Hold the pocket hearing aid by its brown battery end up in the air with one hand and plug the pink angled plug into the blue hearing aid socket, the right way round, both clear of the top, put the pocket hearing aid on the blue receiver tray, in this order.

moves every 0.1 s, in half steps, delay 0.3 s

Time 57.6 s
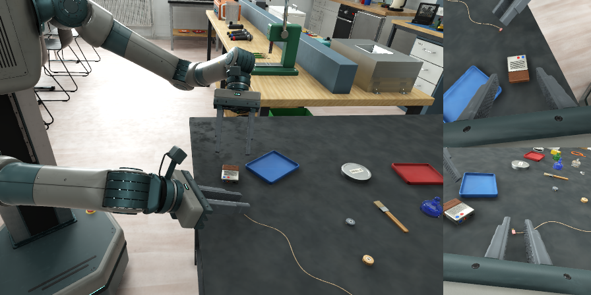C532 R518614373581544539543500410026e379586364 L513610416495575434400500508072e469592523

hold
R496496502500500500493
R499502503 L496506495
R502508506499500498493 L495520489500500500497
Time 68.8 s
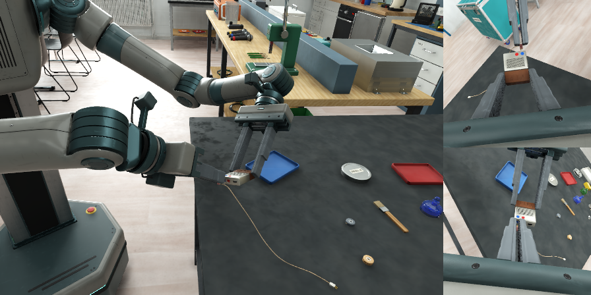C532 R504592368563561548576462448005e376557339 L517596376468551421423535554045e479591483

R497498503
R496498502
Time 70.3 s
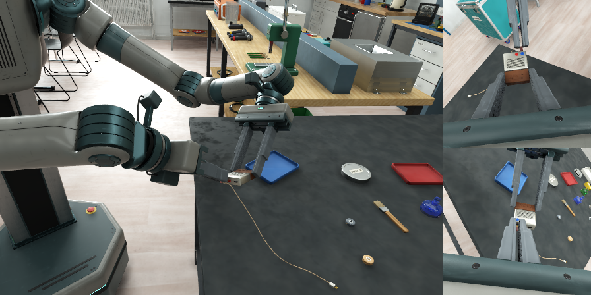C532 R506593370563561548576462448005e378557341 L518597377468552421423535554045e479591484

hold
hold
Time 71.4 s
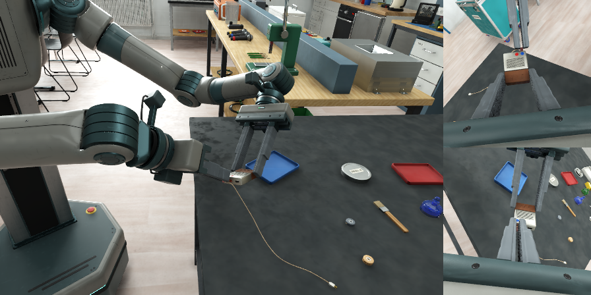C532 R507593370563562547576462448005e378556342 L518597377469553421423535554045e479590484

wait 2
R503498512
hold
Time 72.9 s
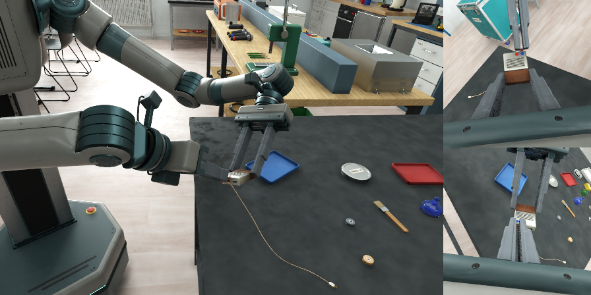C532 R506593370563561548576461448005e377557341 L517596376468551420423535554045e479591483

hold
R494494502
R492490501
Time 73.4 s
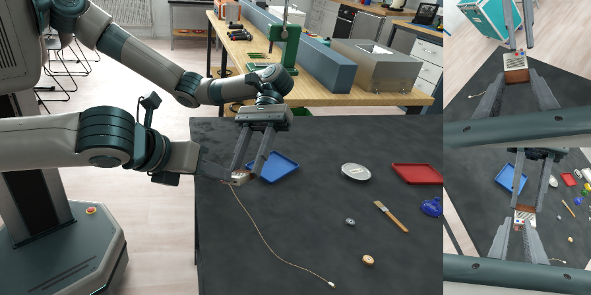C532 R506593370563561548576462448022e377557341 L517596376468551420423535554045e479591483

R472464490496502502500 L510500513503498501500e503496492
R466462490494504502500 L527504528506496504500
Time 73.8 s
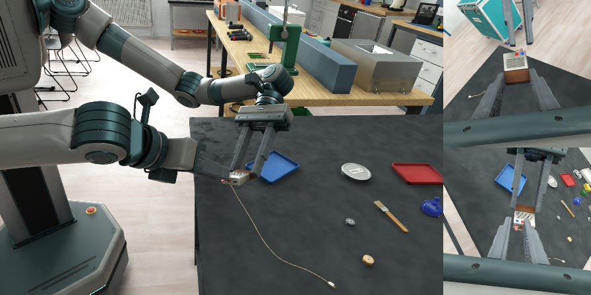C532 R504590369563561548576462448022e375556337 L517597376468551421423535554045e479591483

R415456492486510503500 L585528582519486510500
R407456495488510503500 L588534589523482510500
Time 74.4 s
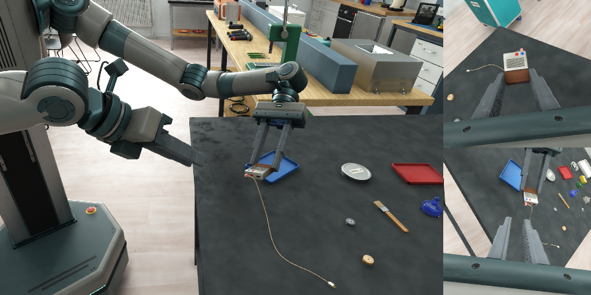C532 R488580366565566537573458446022e360547322 L534602392470558425416522550045e484582487

R408474503493504503500 L531546602533470512500
R417476503495504504500 L514536594523480508500
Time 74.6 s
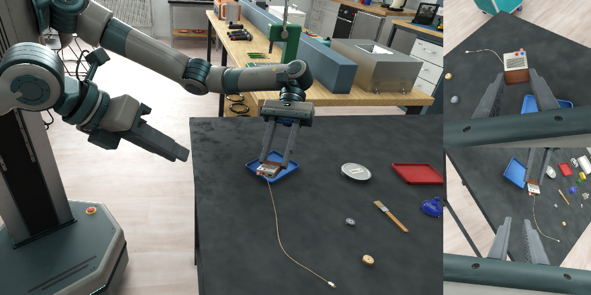C532 R481578366565568534572457446022e354544317 L541606399473564428412514546045e485579488

R434482503 L502524579
R451486503497502503500 L497514562505496502500
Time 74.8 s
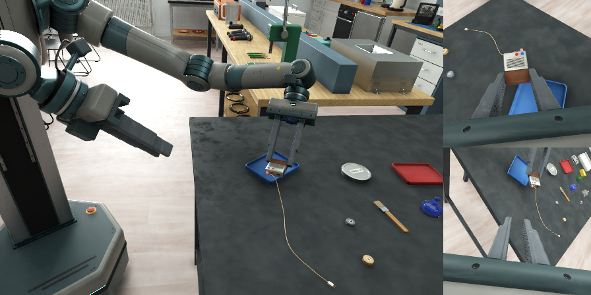C532 R473576366566569531571456445022e349542314 L545611408476570433408505538045e485577492

R470492499 L495506536
L497500519
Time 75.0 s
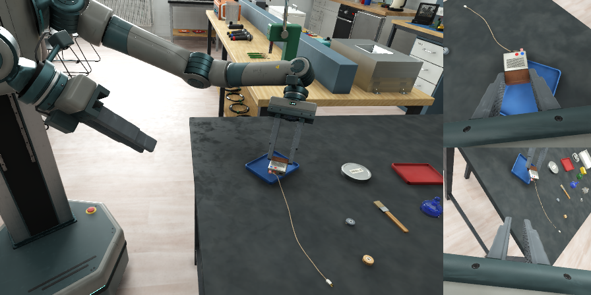C532 R466574366565570529571456445022e345541312 L546614416478574436406501533045e485578497

hold
hold
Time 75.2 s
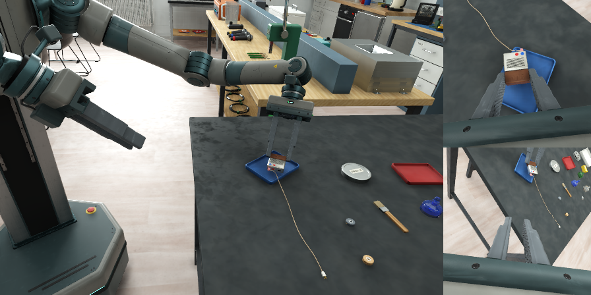C532 R462573367565571527571456445022e343540311 L546615421479574437405500532045e484578500

hold
hold
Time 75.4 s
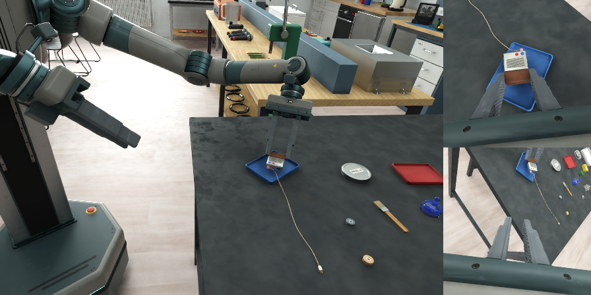C532 R462573366565571527571456445022e343539310 L546616422478574437405500532045e484578501

L496496500
hold
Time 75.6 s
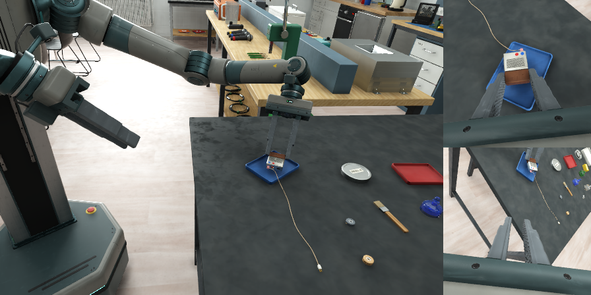C532 R462573366565571527571456445022e343539310 L546616422478574437405499532045e484578501

L496502500498500501500
L496510500
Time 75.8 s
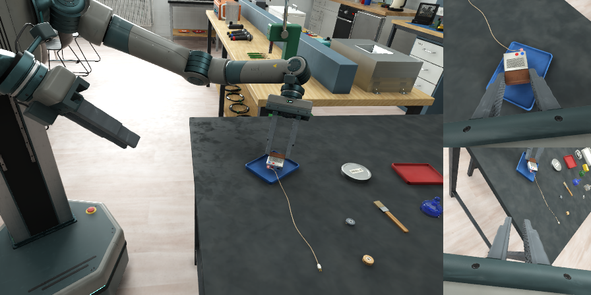C532 R462573366565571527571456445022e343539310 L546616422478574437405500532045e484578501

R496498502 L496516500496500502500
L497518499
L497514499
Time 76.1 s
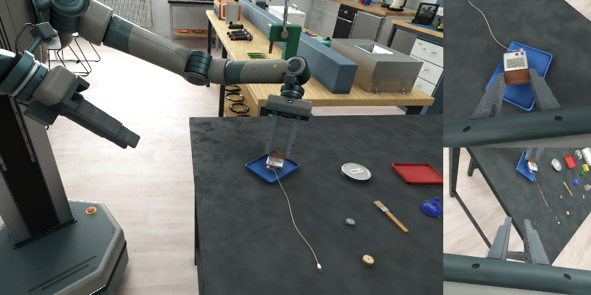C532 R462573366565571528571456445022e343539310 L546616422478574436405499532045e484578501

L496508500
L496504500
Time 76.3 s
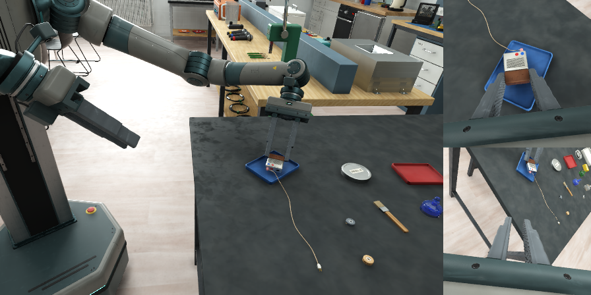C532 R462573367565571527571456445022e343539310 L546618422478573436405499532045e484579500

hold
hold
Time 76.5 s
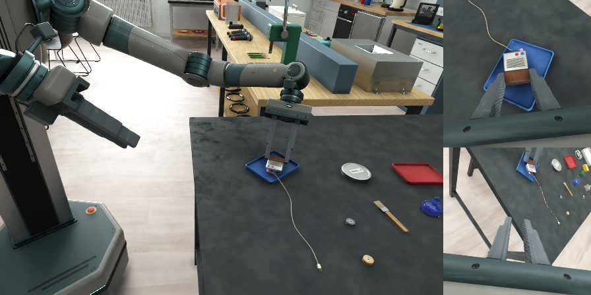C532 R462573367565571527571456445022e343539310 L546619421478573435405499532045e484579500

hold
L496498502499500498512
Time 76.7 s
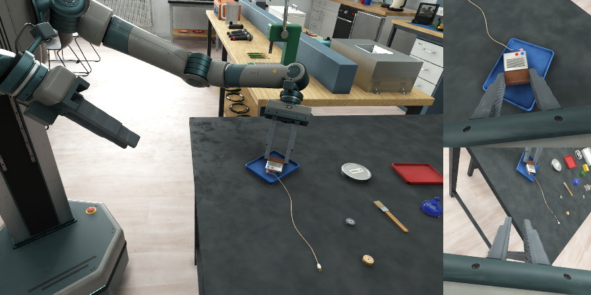C532 R462573367565571527571456445022e343539310 L546620421478573435405499532045e483580500

hold
hold
hold
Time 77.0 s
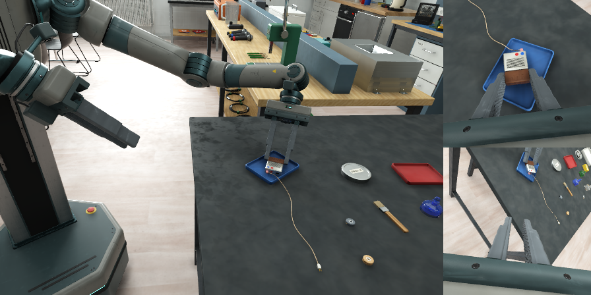C532 R462573367565571527571456445022e343539310 L546620421478573435405499532056e483580500

L498494501
L499484503
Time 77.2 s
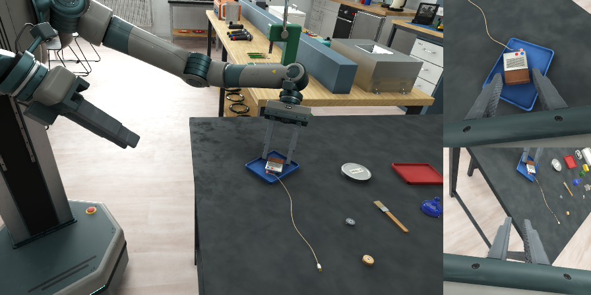C532 R462573367565571527571456445022e343539310 L546620422478573435405500532057e483580501

L497470508
L495448513
L489428520e505484513
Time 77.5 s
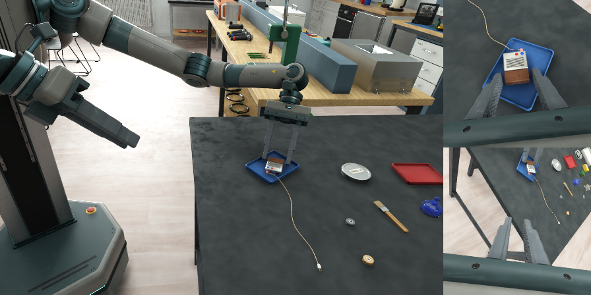C532 R462573367565571528571456445022e343539310 L546620422478573435405500532057e483580501

L480406525
L469394530
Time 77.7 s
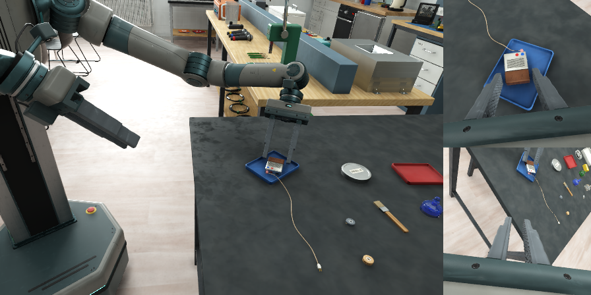C532 R462573366565571528571456445022e343539310 L546617422478573435405500532057e484579502

L455390531
L444394533
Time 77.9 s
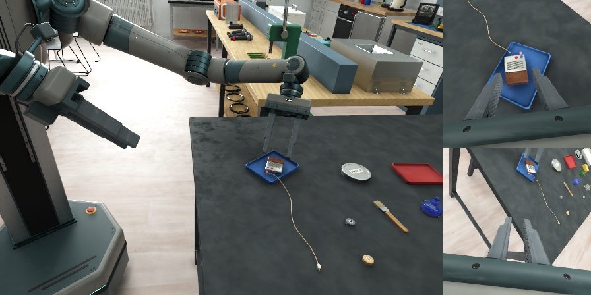C532 R462573367565571528571456445022e343539310 L546611424479573435405500532057e484577504

L440406529501500502500
L443422525
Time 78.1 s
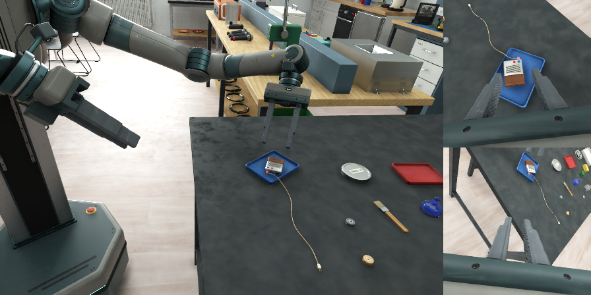C532 R462573367565571528571456445022e343539310 L543603426479573435405500531057e484575509

L451438518
L462456513
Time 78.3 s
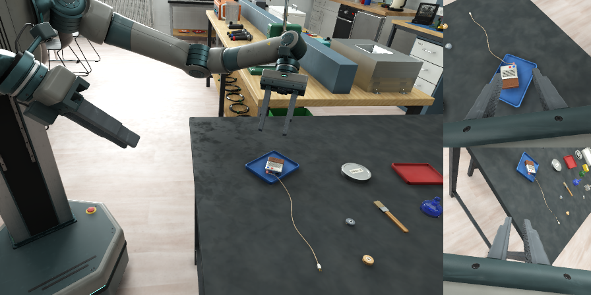C532 R462573367565571528571456445022e343539310 L539595429479573435405501531057e483573514

L475474508
hold
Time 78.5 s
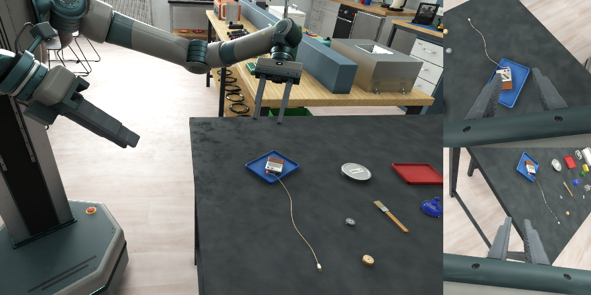C532 R462573367565571528571456445022e343539310 L534588431479574436405500531057e482572518

hold
hold
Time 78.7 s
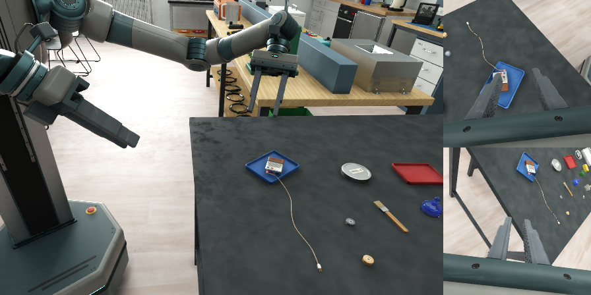C532 R462573367565571528571456445022e343539310 L532585432479574436405500531057e482571519

hold
hold
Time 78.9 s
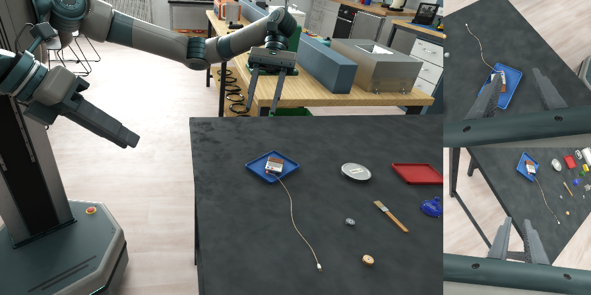C532 R462573367565571528571456445022e343539310 L531584432478573436405500531057e482571520

hold
hold
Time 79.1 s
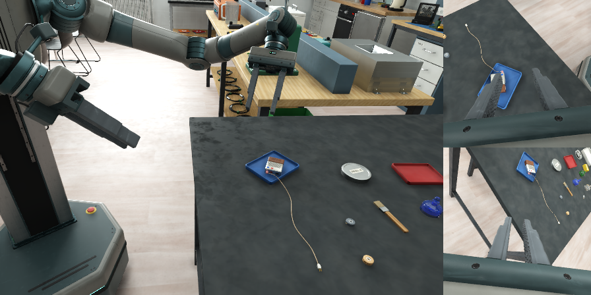C532 R462573367565571528571456445022e343539310 L531584432478573436405499531057e482571520

hold
hold
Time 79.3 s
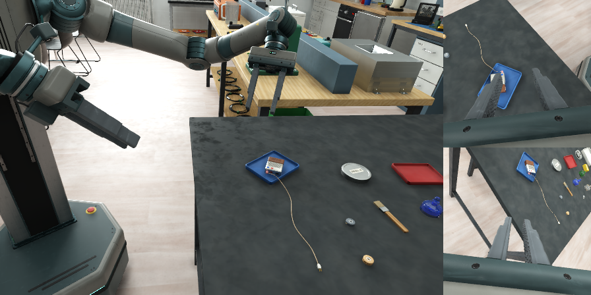C532 R462573367565571528571456445022e343539310 L531584432478573436405499531057e482571520

hold
hold
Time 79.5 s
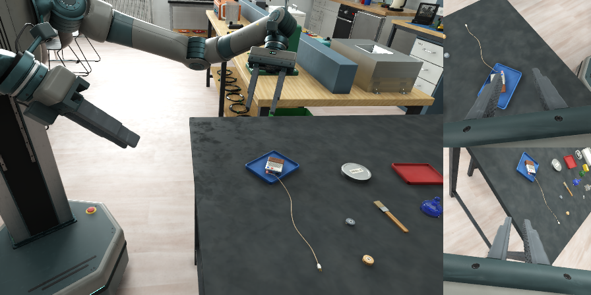C532 R462573367565571528571456445022e343539310 L531584432478573436405499531057e482571520

hold
hold
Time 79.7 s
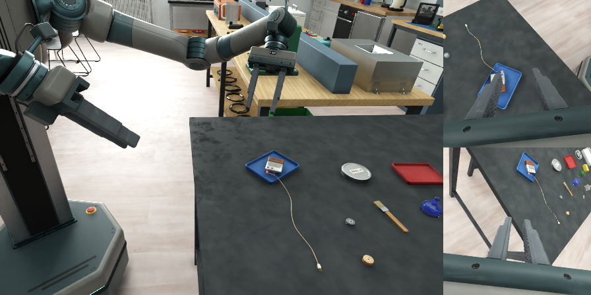C532 R462573367565571528571456445022e343539310 L531584432478573436405499531057e482571520

done
